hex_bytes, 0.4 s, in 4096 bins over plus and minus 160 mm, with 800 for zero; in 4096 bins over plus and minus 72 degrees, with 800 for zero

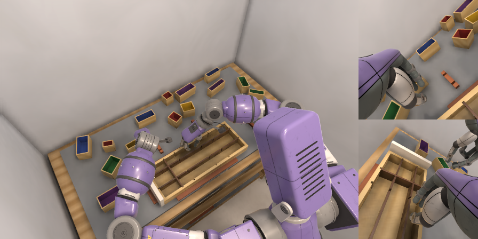R 57 958 538, 4 100 -1, -93 3 -38, 20, tips 14 29 124, 22 64 126, 5 63 126, -10 40 67. L -137 919 519, 1 100 0, 39 -1 -92, 14, tips 14 -28 124, 21 -56 125, 4 -57 126, -10 -40 66. Base. Camera 1104, 0 81 58, 100 0 0

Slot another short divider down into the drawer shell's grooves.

6BD46B8457EB806957CC3800800800800800800800800800800800800800800800800800800D9F800800800800800800800800800800800800800800800
